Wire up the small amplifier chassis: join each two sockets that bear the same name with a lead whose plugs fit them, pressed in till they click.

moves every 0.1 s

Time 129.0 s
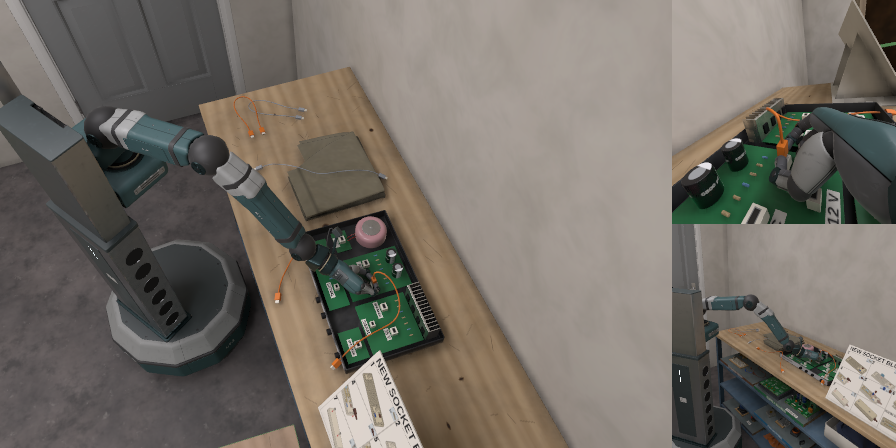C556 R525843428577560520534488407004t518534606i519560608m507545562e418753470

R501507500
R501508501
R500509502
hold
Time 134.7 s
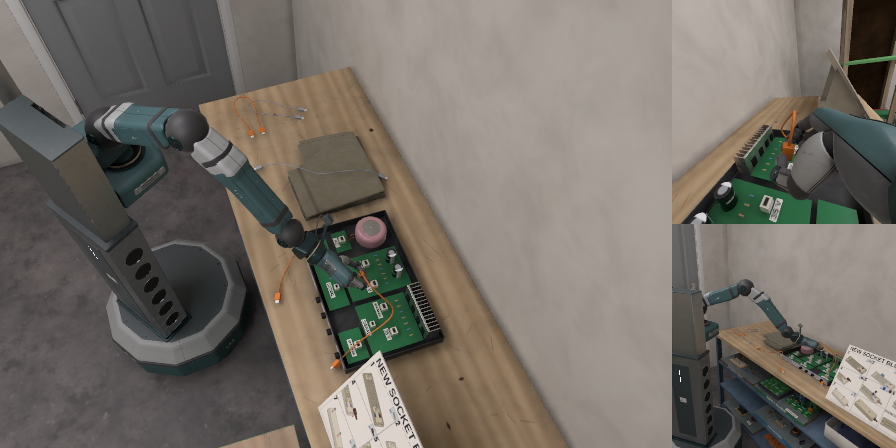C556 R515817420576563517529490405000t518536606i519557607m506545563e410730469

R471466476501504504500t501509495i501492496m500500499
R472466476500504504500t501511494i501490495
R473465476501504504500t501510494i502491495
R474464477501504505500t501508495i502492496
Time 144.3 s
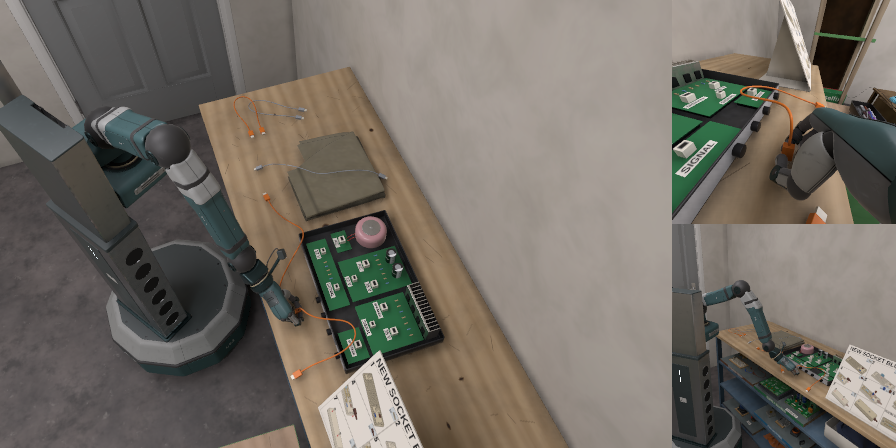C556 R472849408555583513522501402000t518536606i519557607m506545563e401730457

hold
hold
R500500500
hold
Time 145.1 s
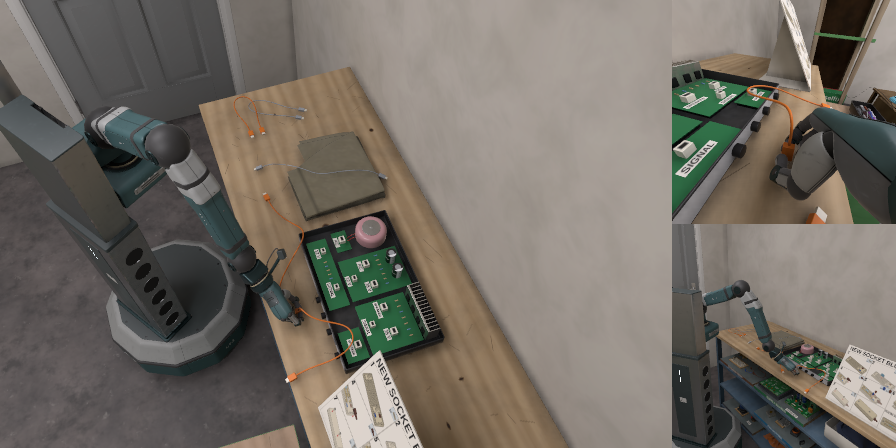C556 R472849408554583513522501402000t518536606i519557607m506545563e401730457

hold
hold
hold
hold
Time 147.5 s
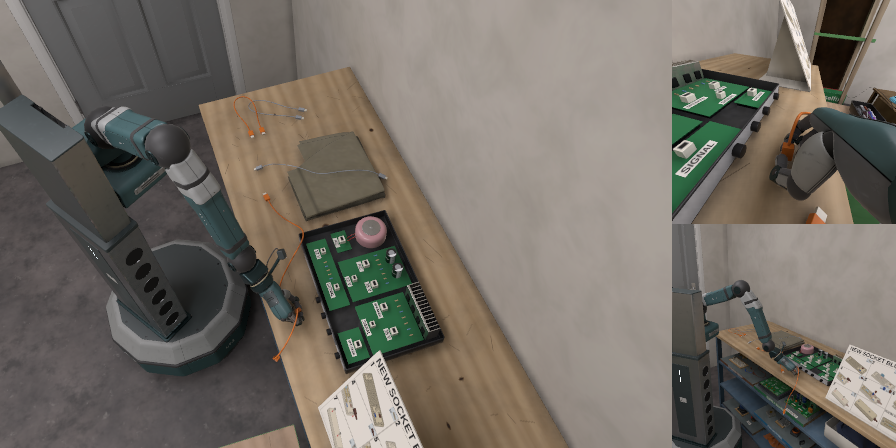C556 R472849408555583513522501402000t518536606i520557607m506545563e401730457

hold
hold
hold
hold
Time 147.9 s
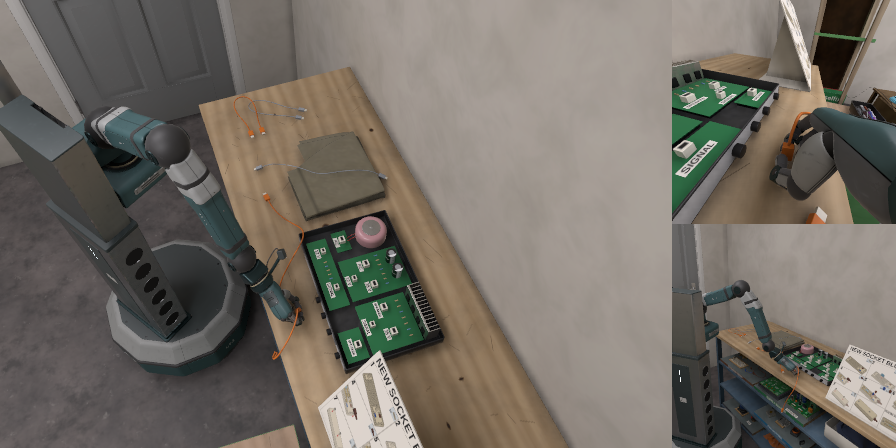C556 R472849408555583513522501402000t518536606i520557607m506545563e401730457

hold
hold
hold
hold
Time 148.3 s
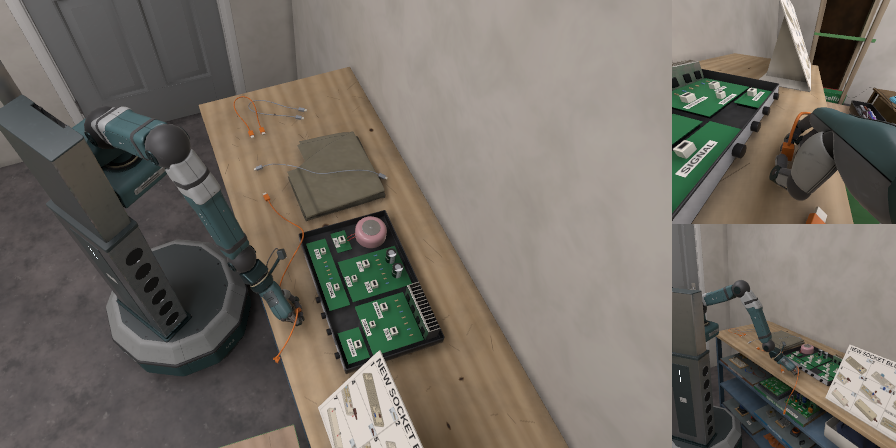C556 R472849408555583513522501402000t518536606i520557607m506545563e401730457

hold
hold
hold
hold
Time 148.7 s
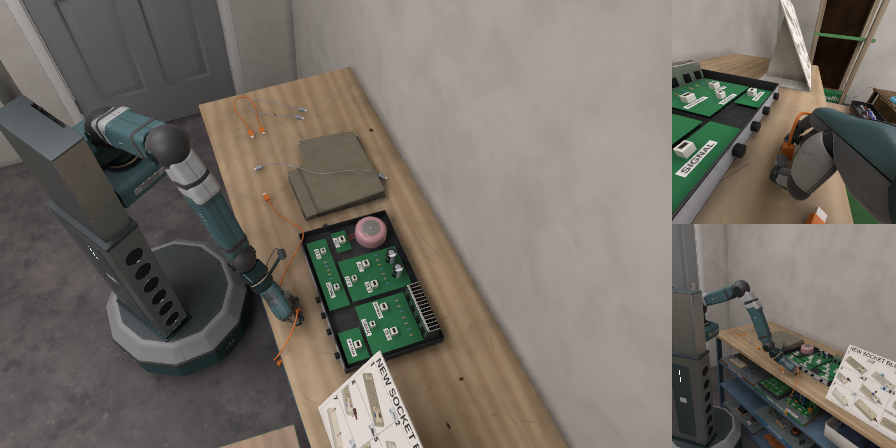C556 R472849408555583513522501402000t518536606i520557607m506545563e401730457

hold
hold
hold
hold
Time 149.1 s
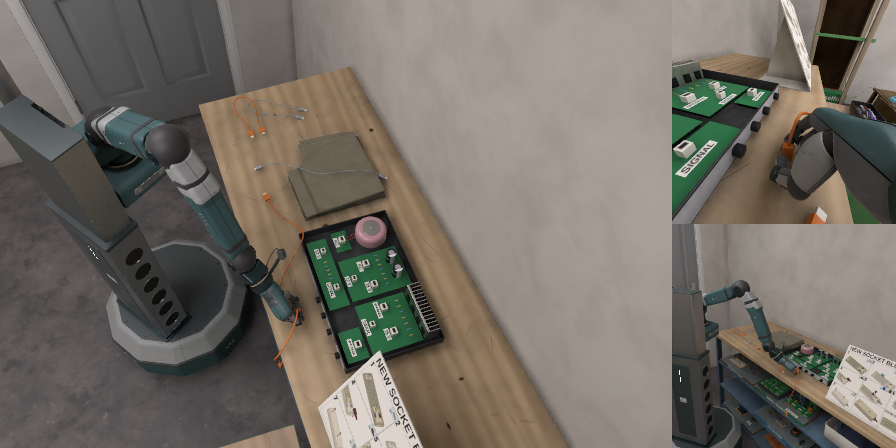C556 R472849408555583513522501402000t518536606i520557607m506545563e401730457

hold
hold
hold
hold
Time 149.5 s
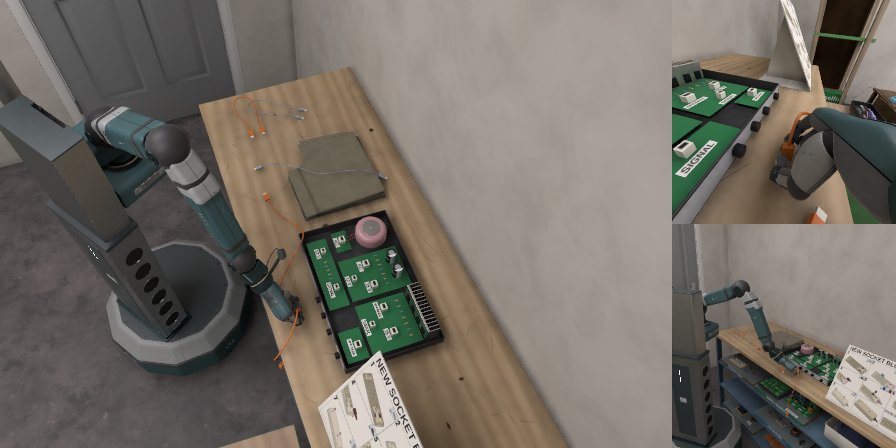C556 R472849408555583513522501402000t518536606i520557607m506545563e401730457

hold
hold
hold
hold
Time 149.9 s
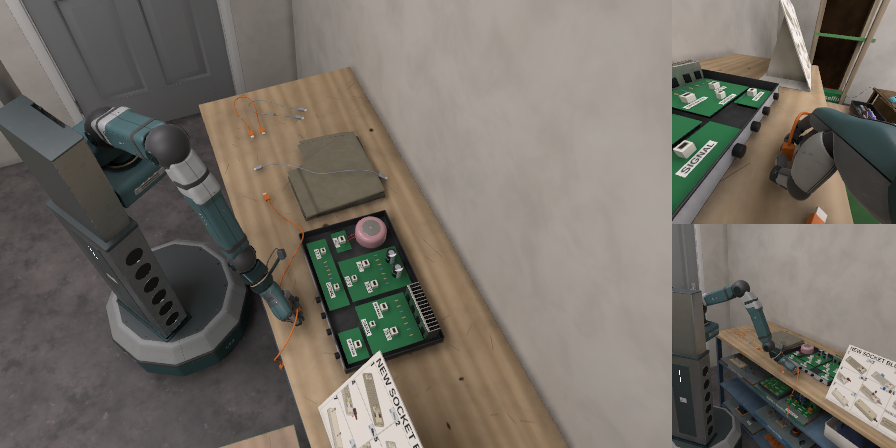C556 R472849408555583513522501402000t518536606i520557607m506545563e401730457

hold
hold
R497496498500501500500
R494490497
R489481494500502500500
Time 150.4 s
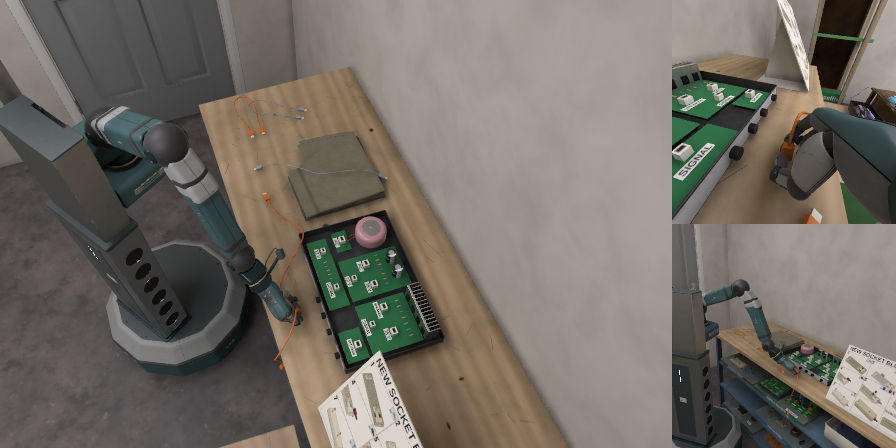C556 R470847408555583513521501402000t518536606i520557607m506545563e400728457

R485474492500503500500
R483468490500503500500
R483465490500503500500
R485462490500503500500t501511495i501490495
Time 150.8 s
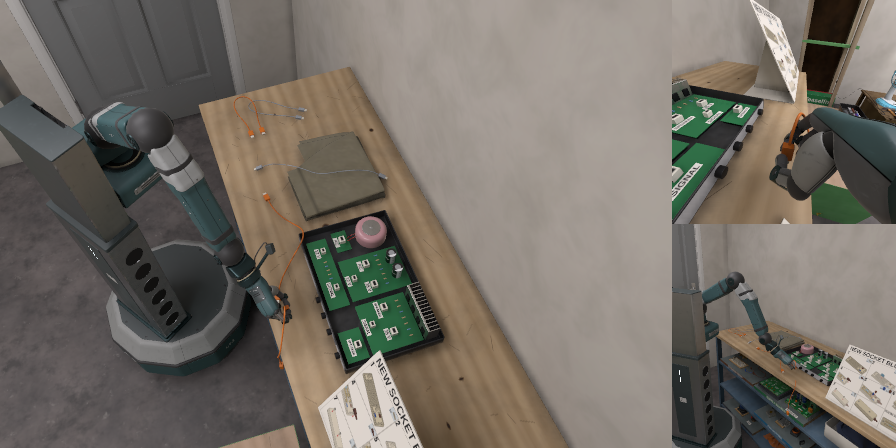C556 R465836404555583510517501401000t518536606i520557607m506545563e393717459

R486460489500503500500t501510496i501491496
R488460489500503500500
R490459489
R492458489500502501500
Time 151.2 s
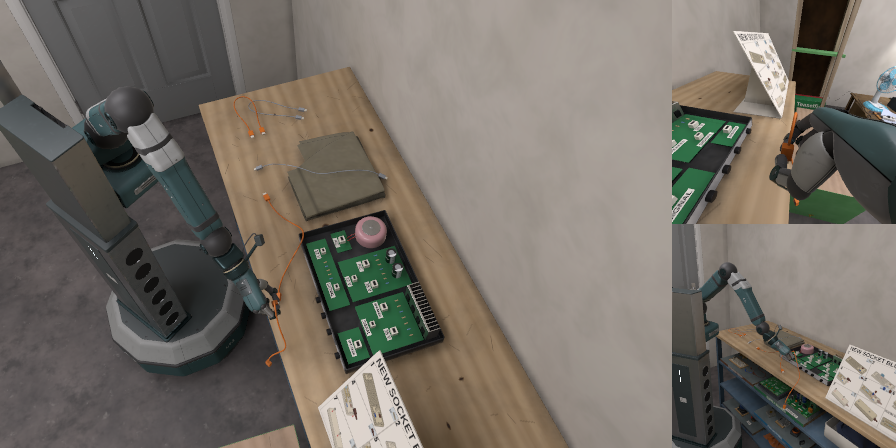C556 R459819400556583508513501401000t518536606i520557608m506545563e384706463

R494458490
R496458491500501501500
R497459491
R497459491500501501500
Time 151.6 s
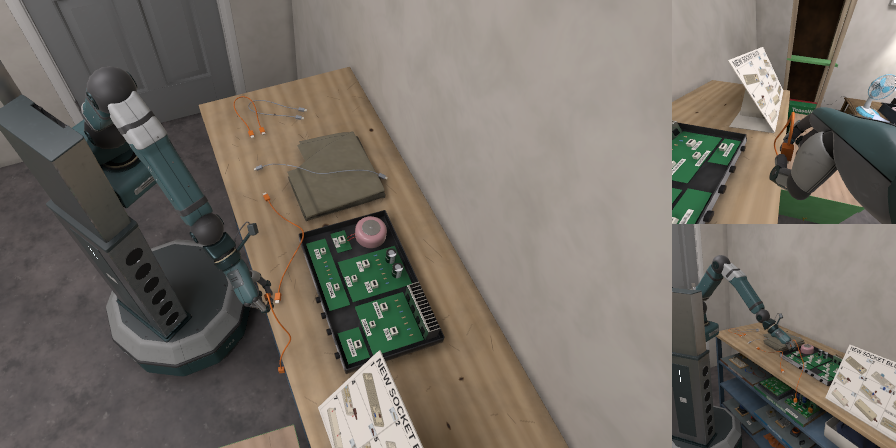C556 R456798395555583506510501401000t518536607i520557608m506545563e377698469

R498459491499500501500
R501461491499499502500
R503465491499498503500
R505471491499497504500
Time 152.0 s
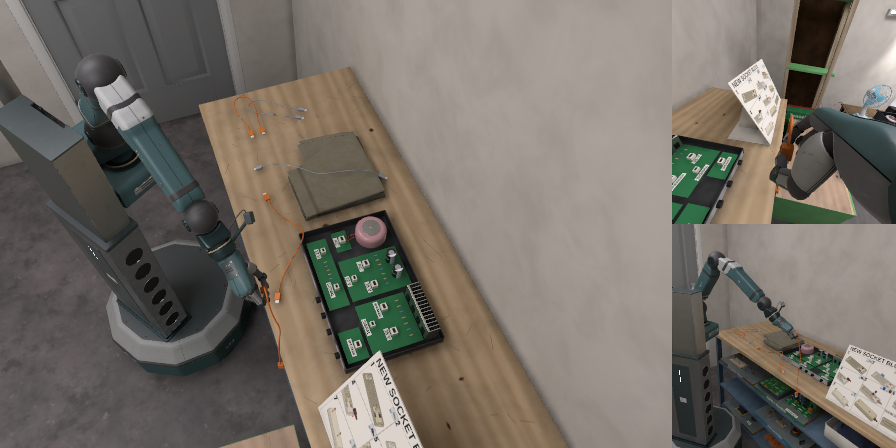C556 R456783392553585506511500401000t518536607i520557608m506545563e372694473

R506475492498496504500
R506478492498496504500
R506479492498495505500t501511494i501490494
R507482492498494506500t501514492i501487492
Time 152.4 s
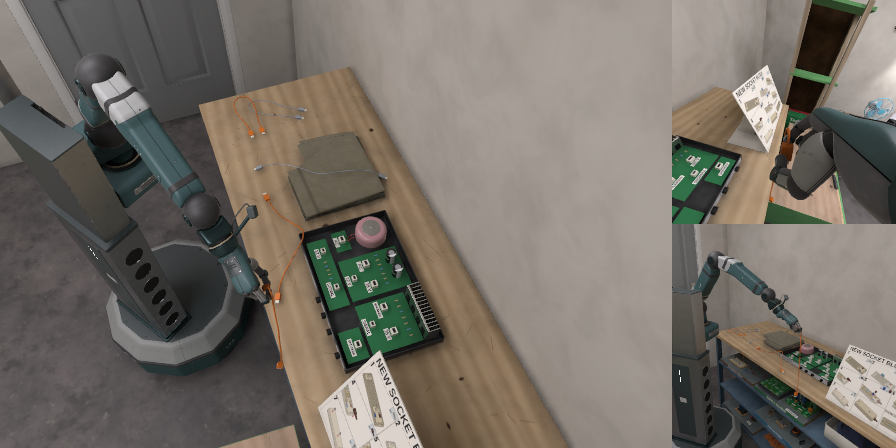C556 R459772388546589507518499402000t518536607i520557608m506545563e372694473

R508485492497494506500t501516491i501485491
R508491492497493506500t502517490i501484490
R509496492497492507500t502519488i501483488
R509498492497492507500t502516491i501486491
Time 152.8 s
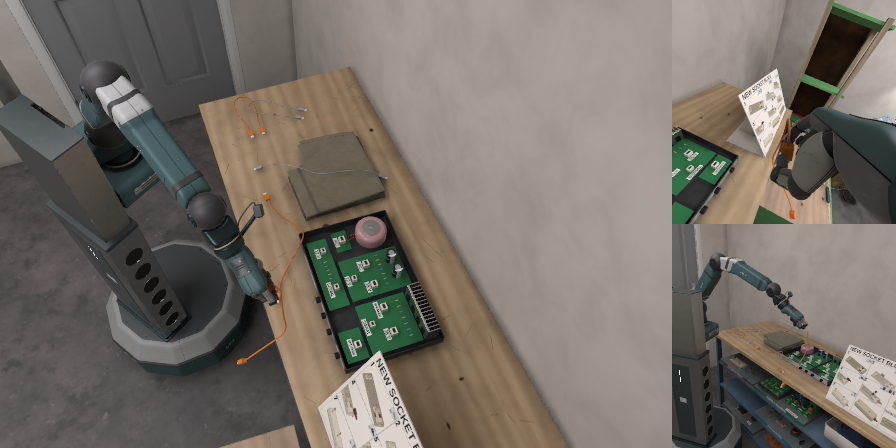C556 R462768384536593508529497404000t517536606i520556608m506545563e375697470

R509498492497492507500t502512494i501489494m500501499
R508498493497492506500t502510495i501491495
R507498494498493505500
R506499495498495505500
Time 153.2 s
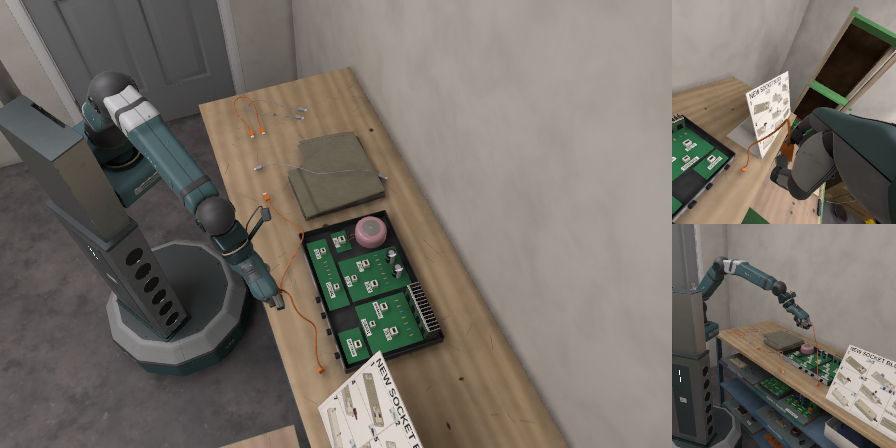C556 R465767381526596508539497408000t517536607i518557608m506546562e379701466

R505498496498495504500
R504499496499496503500
R504499497499496503500
R504499497499497503500
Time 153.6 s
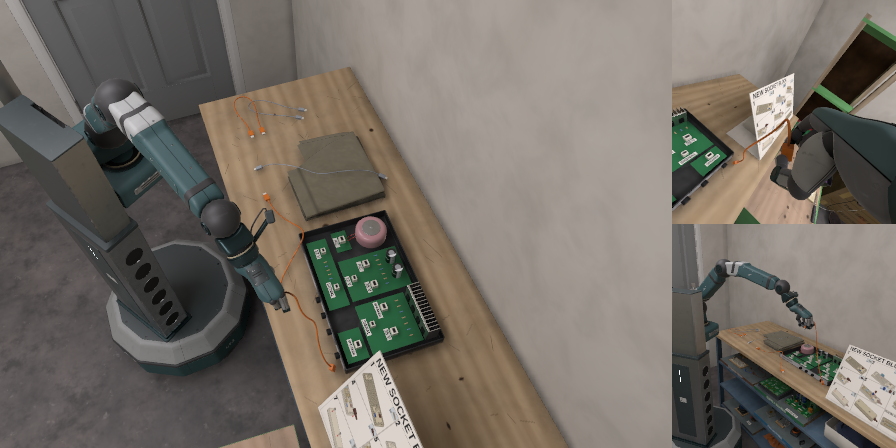C556 R467767379520598507546497411000t517536607i518557608m506546562e381704464

R503499498499498502500m500499501
hold
hold
R500500500500500500500
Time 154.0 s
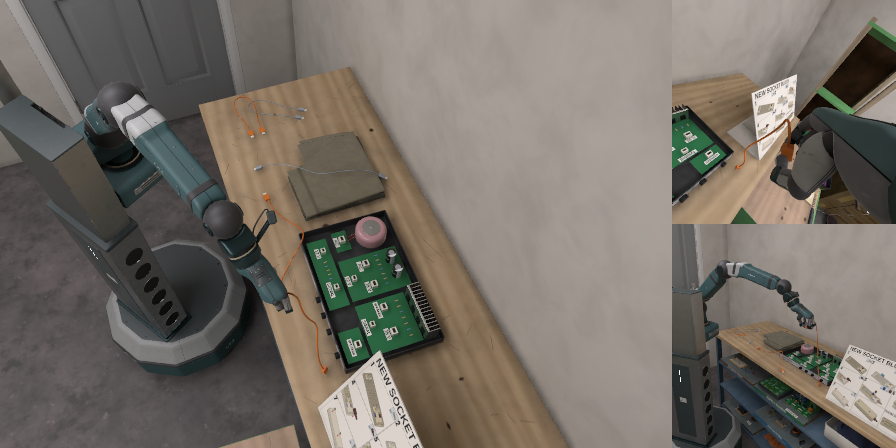C556 R467767379518598507548497412000t517536607i518557608m506545562e382705463

hold
hold
hold
hold
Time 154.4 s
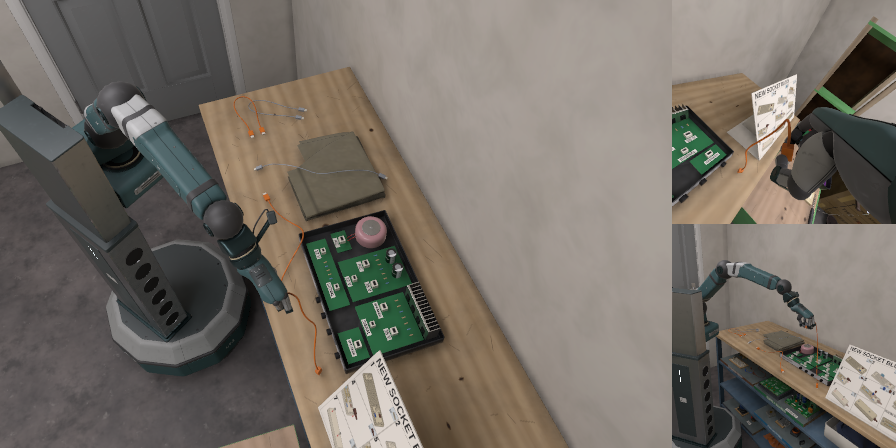C556 R467767378518598507548498412000t517536607i518557608m506545563e382705463

hold
hold
hold
hold
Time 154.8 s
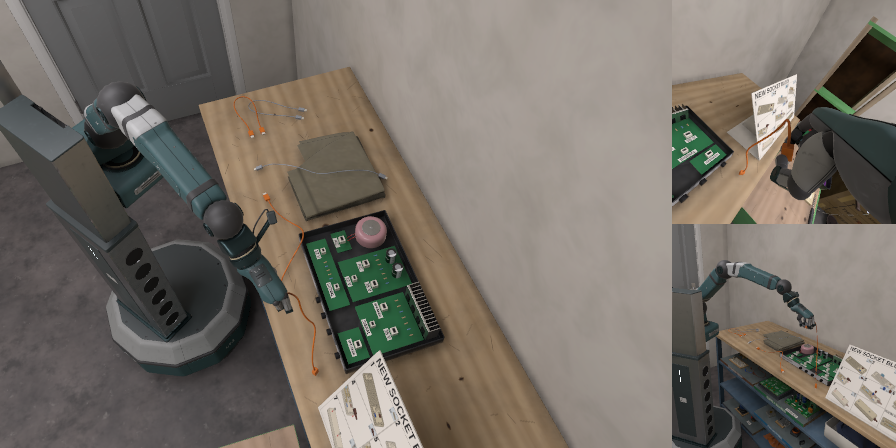C556 R467767378518598507548498412000t517536607i518557608m506545563e382705463

hold
Rt500510494i502490494
hold
hold
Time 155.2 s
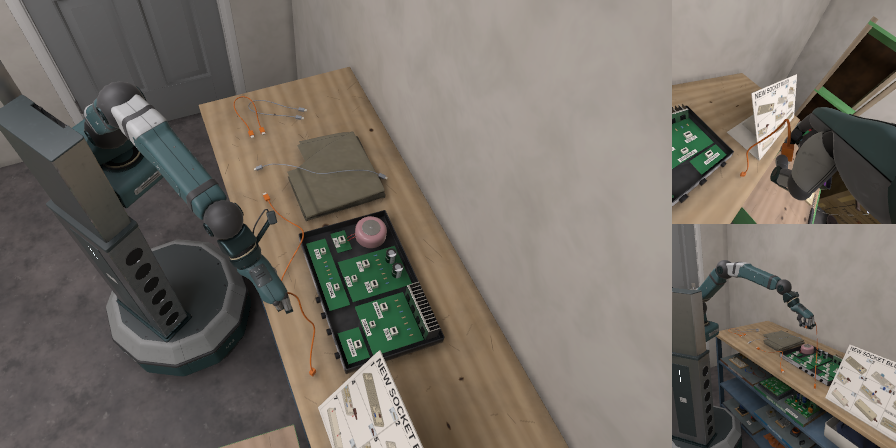C556 R467767378518598507548498412000t517536606i519556608m506545563e382705463

hold
hold
hold
hold
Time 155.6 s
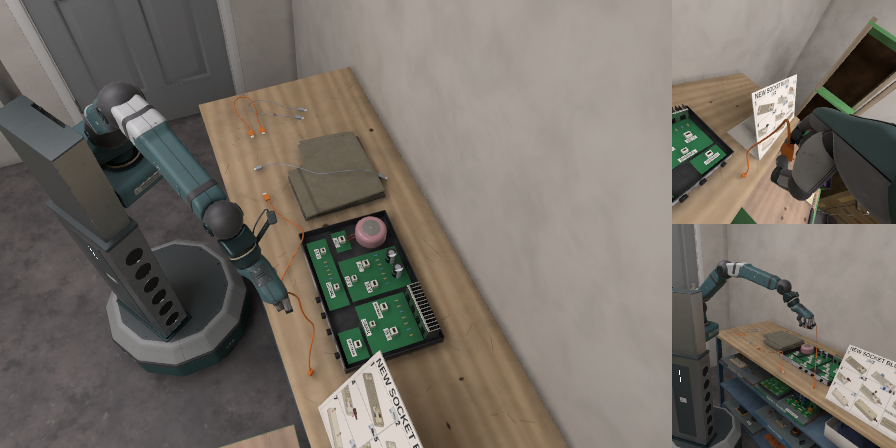C556 R467767378518598507548498412000t517536606i519556608m506545563e382705463

hold
hold
hold
hold
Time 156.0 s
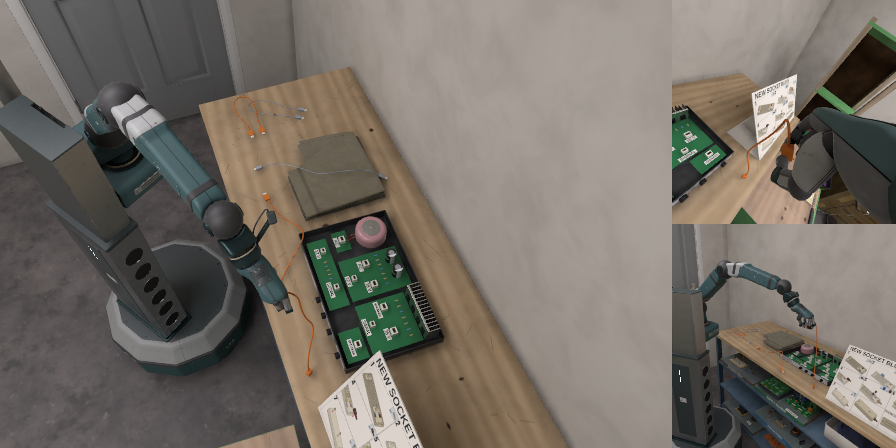C556 R467767378518598507548498412000t517536606i519556608m506545563e382705463

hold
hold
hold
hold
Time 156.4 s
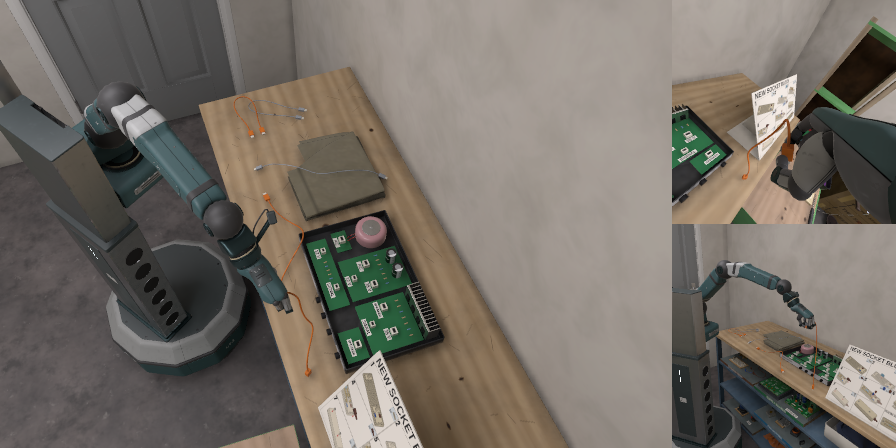C556 R467767378518598507548498412000t517536606i519556608m506545563e382705463

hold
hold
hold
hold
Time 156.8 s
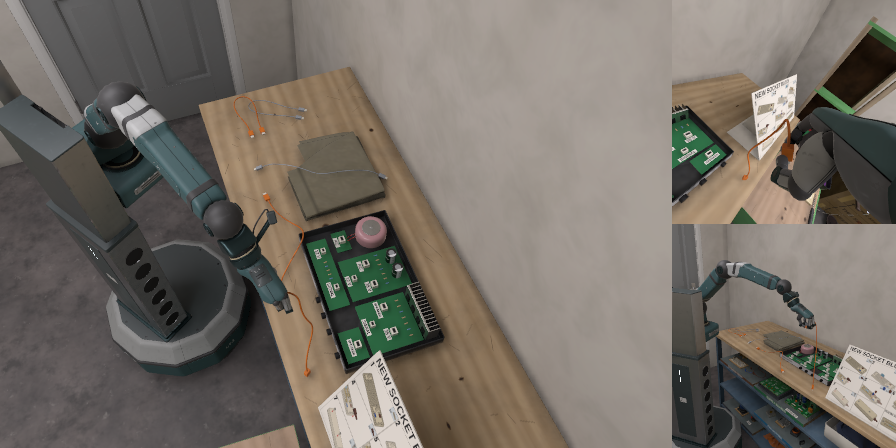C556 R467767378518598507548498412000t517536606i519556608m506545563e382705463

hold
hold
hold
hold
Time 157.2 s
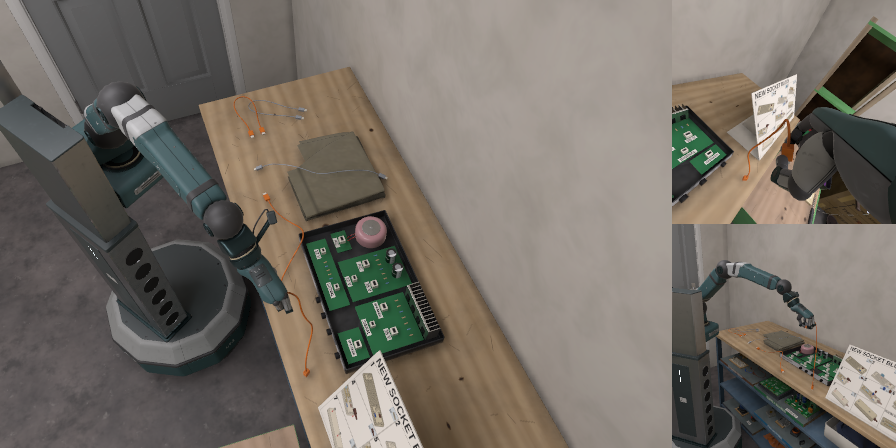C556 R467767378518598507548498412000t517536606i519556608m506545563e382705463

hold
R502500500
R505501501500499500500
R507503503
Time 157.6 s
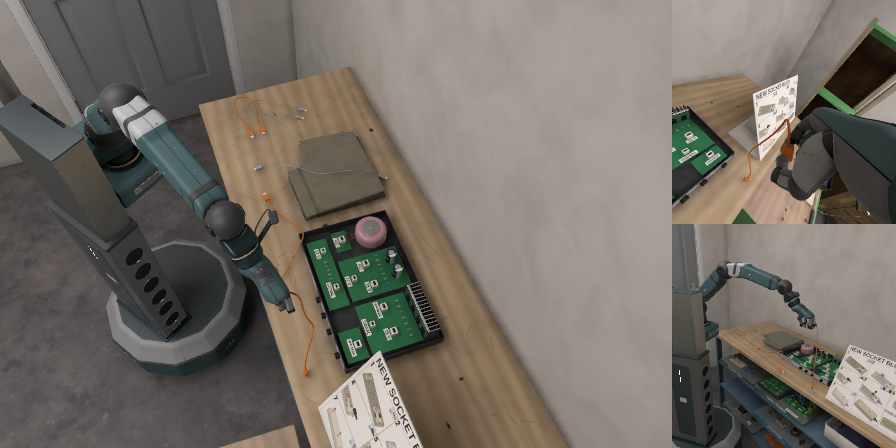C556 R469767379518598507548498413000t517536606i519556608m506545563e382705463

R507505505500498500500
R504507509
R502510513500498500500
R503512516500498500500
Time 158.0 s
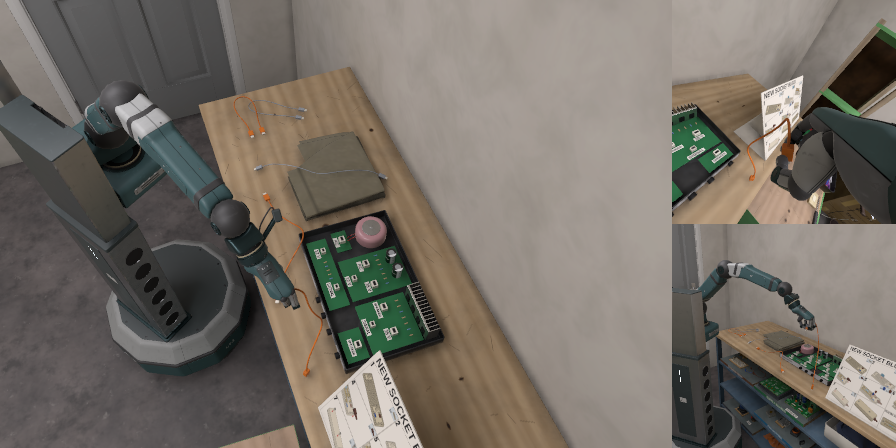C556 R470771383517598507551498414000t517536606i519556608m506545563e383705464

R505515518500497500500
R507518519500497500500
R506521521500497500500
R504525525500497500500
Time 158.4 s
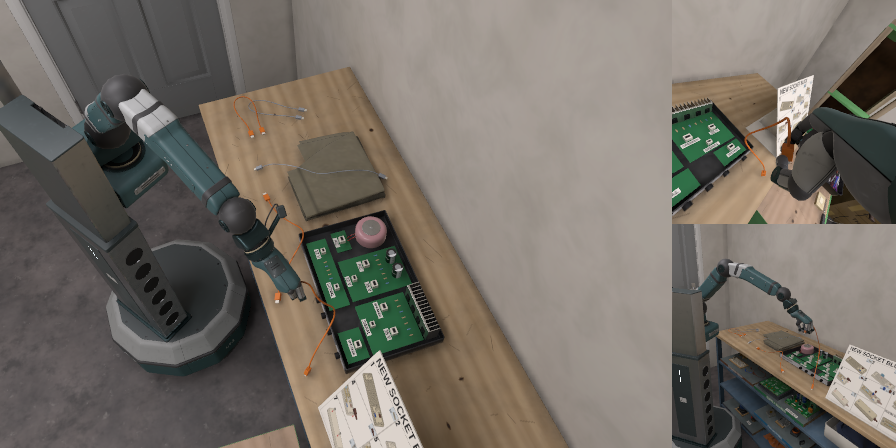C556 R473779392517598508554497416000t517536606i519556608m506545563e384703467

R502528529500496500500
R501531530500496500500
R500533530500496500500
R500536528500497500500
